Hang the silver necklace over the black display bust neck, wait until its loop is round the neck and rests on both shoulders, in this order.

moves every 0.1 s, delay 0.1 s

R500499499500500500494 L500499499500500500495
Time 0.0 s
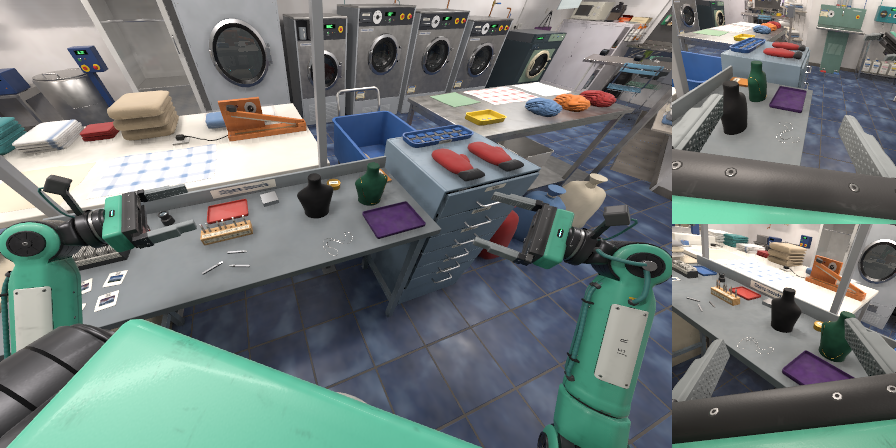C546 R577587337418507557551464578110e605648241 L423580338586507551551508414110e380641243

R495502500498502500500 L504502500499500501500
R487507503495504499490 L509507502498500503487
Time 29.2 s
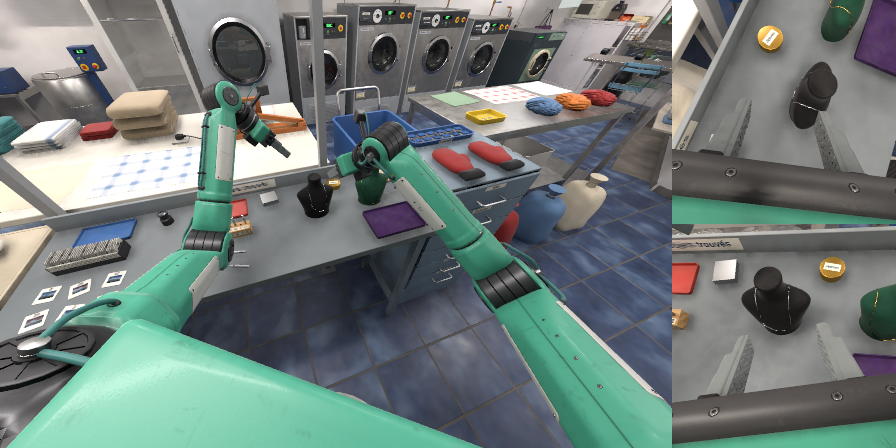C547 R500594391460568561584500554060e583603303 L456592418552579534554500416060e420613334

hold
L501498498
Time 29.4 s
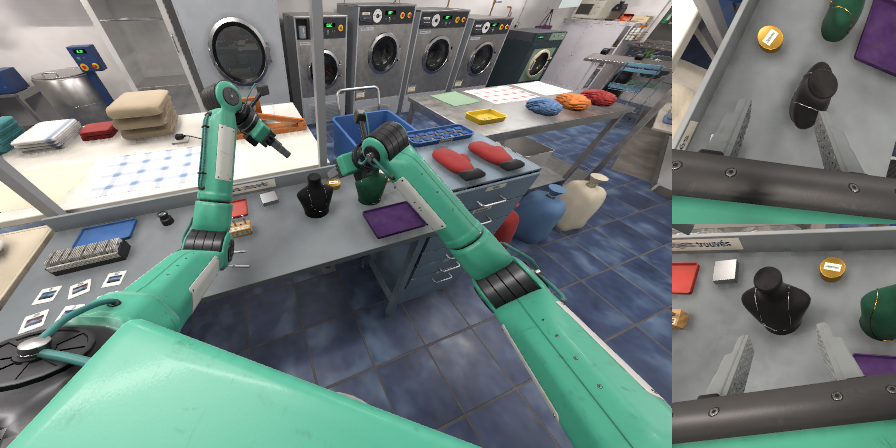C547 R500594391460568561584500555060e583603303 L456592418552579534554500416060e420613334

L501498498
hold
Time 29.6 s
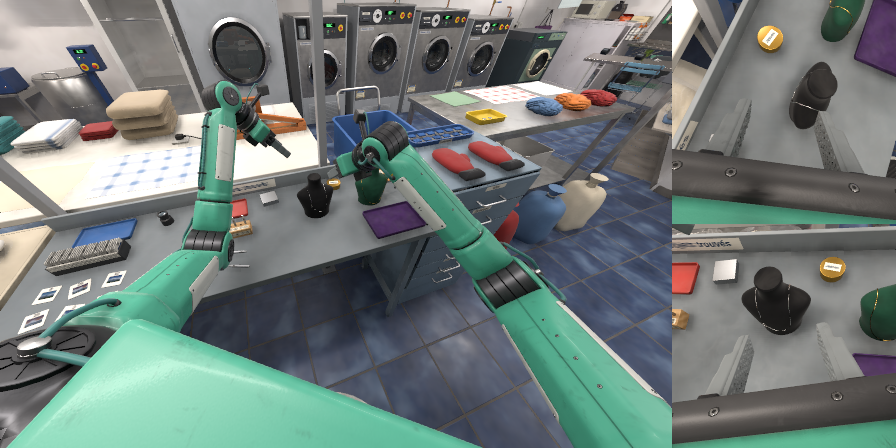C547 R500594391460568561584500555060e583603303 L456592418552579534554500416060e420613334

hold
hold
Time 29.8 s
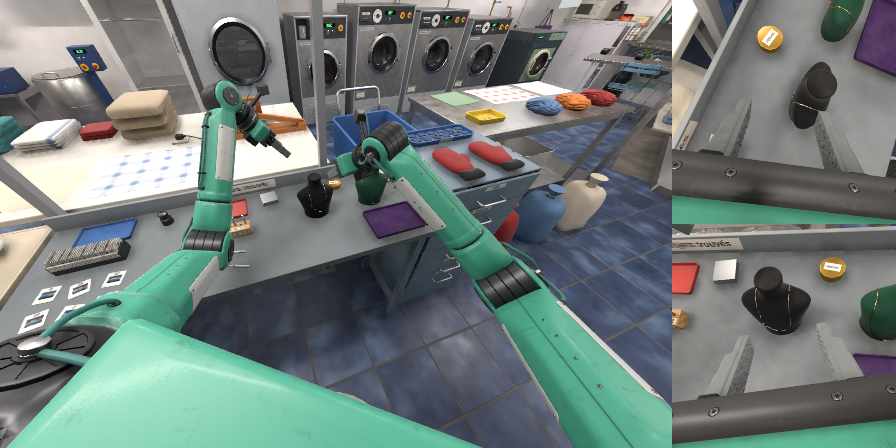C547 R500594391460568561584500555060e583603303 L456592418552579534554500416060e420613334

hold
hold
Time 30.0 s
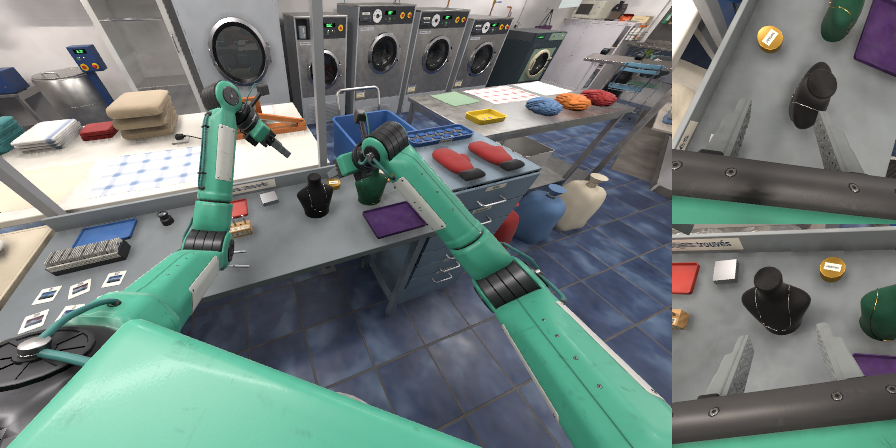C547 R500594391460568561584500555060e583603303 L456592418552579534554500416060e420613334

hold
hold
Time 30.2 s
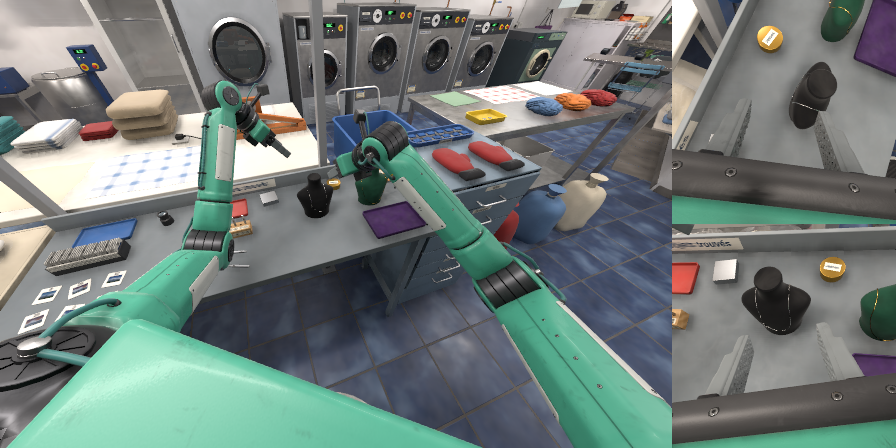C547 R500594391460568561584500555060e583603303 L456592418552579534554500416060e420613334

hold
hold
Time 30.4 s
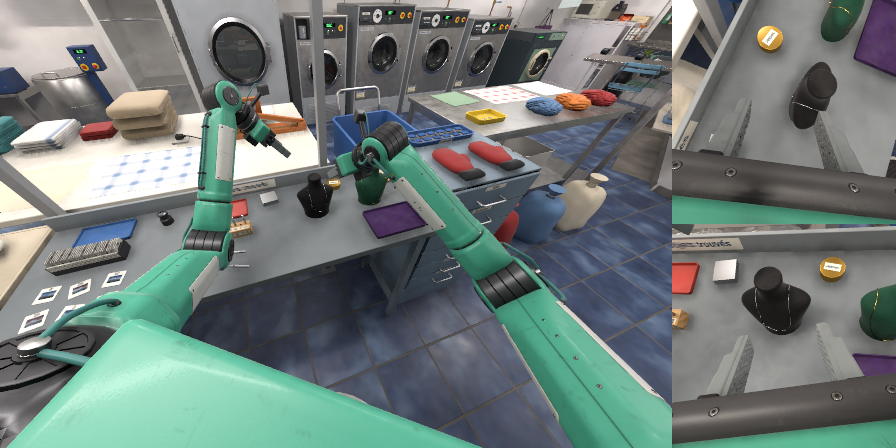C547 R500594391460568561584500555060e583603303 L456592418552579534554500416060e420613334

hold
hold
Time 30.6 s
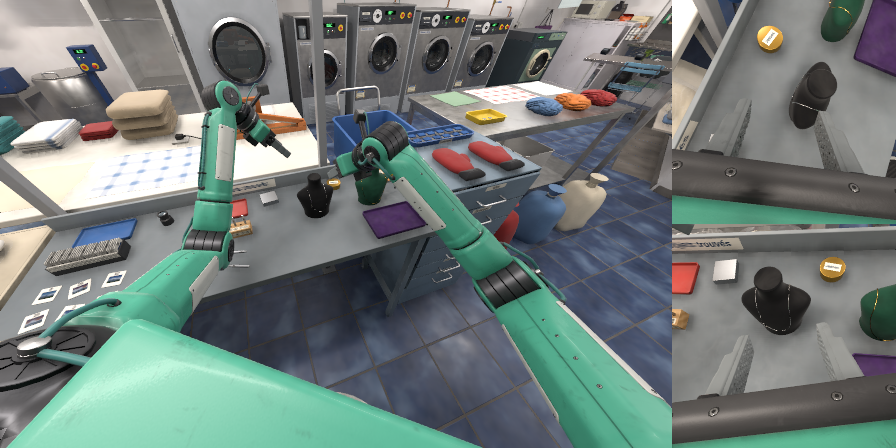C547 R500594391460568561584500555060e583603303 L456592418552579534554500416060e420613334

hold
hold
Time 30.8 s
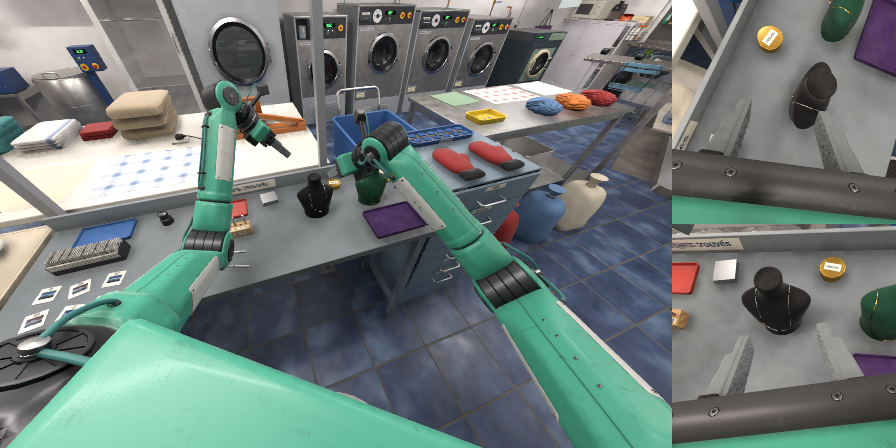C547 R500594391460568561584500555060e583603303 L456592418552579534554500416060e420613334

hold
hold
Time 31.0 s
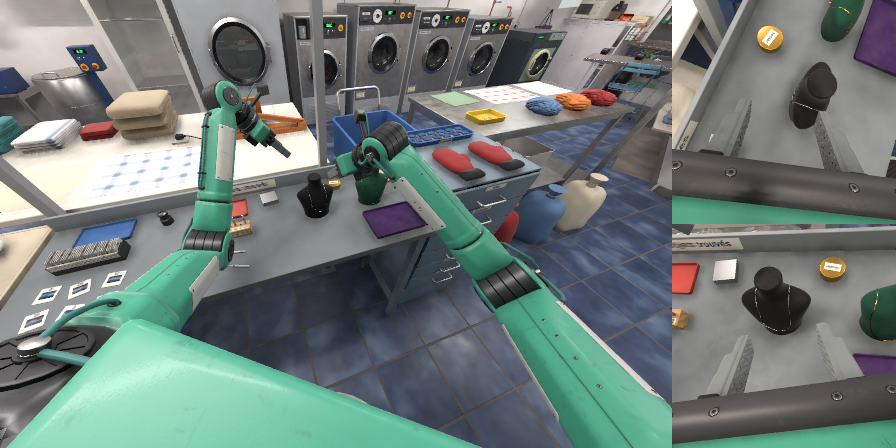C547 R500594391460568561584500555060e583603303 L456592418552579534554500416060e420613334

hold
hold
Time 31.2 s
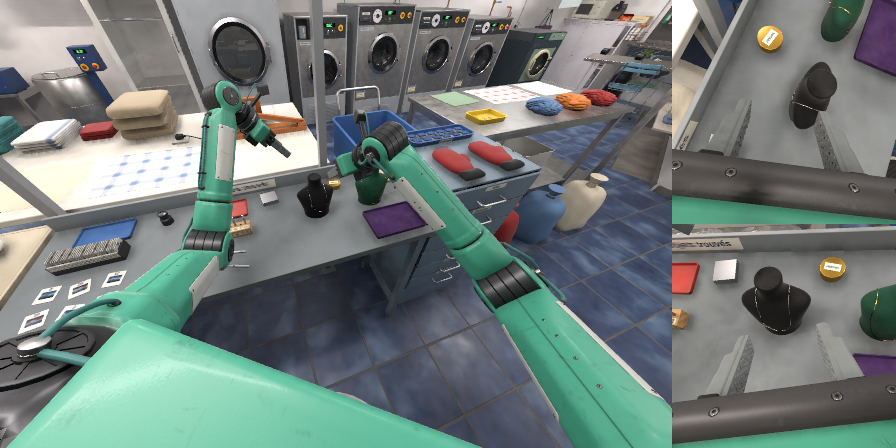C547 R500594391460568561584500555060e583603303 L456592418552579534554500416060e420613334

hold
hold
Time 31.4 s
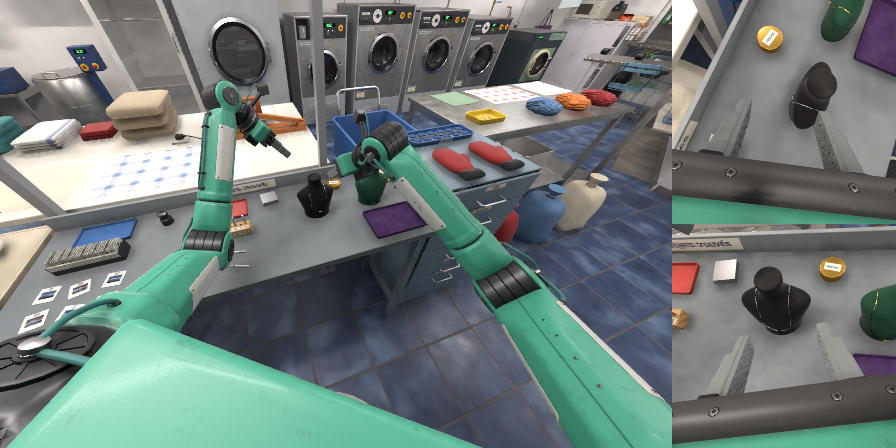C547 R500594391460568561584500555060e583603303 L456592418552579534554500416060e420613334

hold
hold
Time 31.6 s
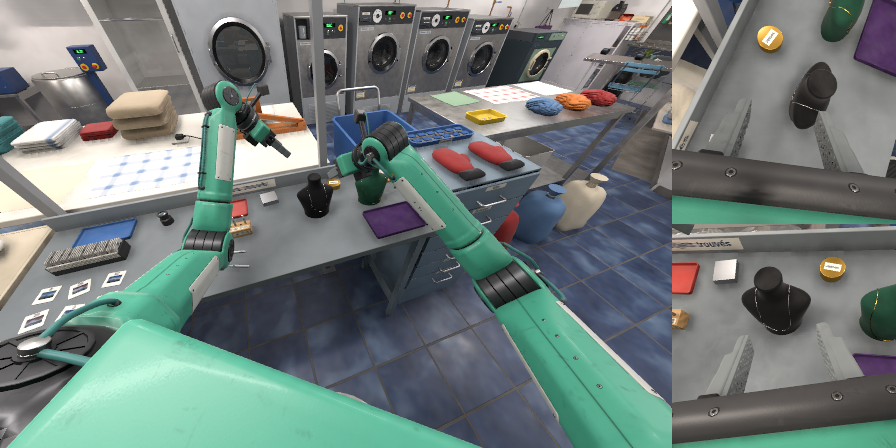C547 R500594391460568561584500555060e583603303 L456592418552579534554500416060e420613334

hold
hold
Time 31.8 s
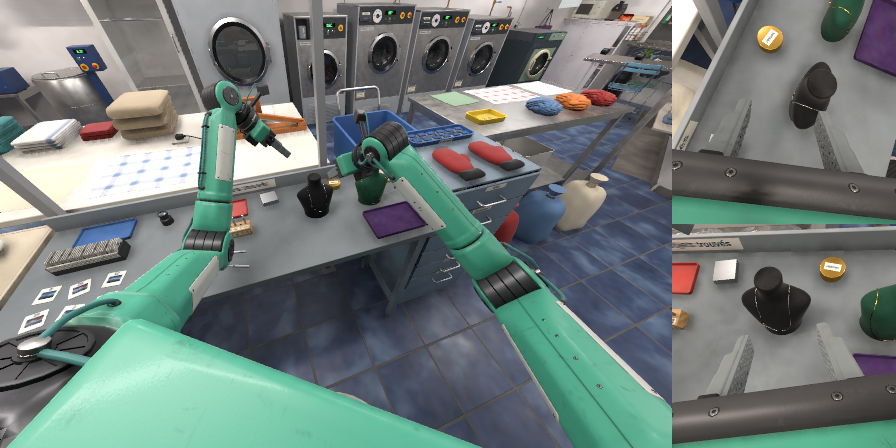C547 R500594391460568561584500555060e583603303 L456592418552579534554500416060e420613334

hold
hold
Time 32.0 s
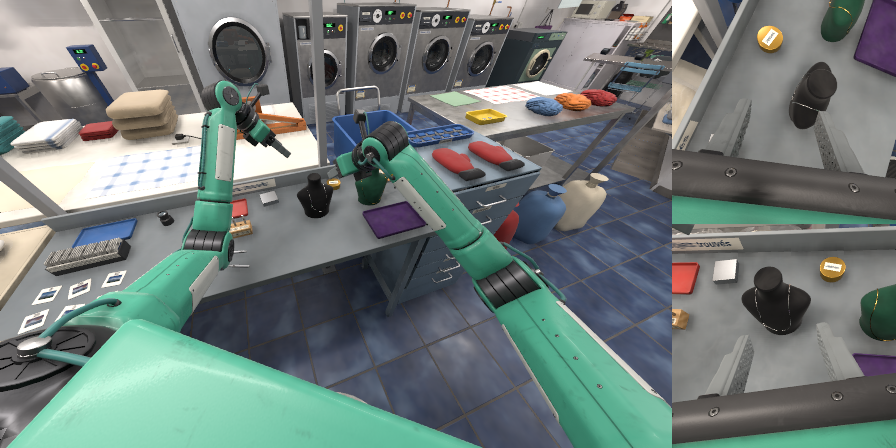C547 R500594391460568561584500555060e583603303 L456592418552579534554500416060e420613334

hold
hold
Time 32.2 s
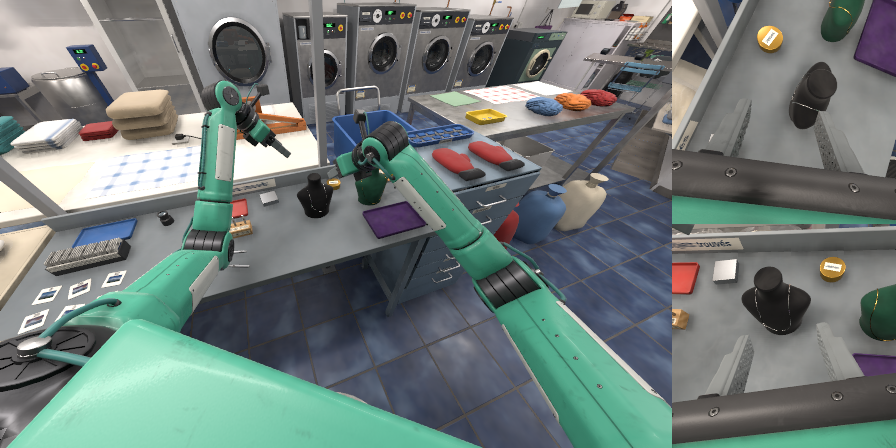C547 R500594391460568561584500555060e583603303 L456592418552579534554500416060e420613334

done
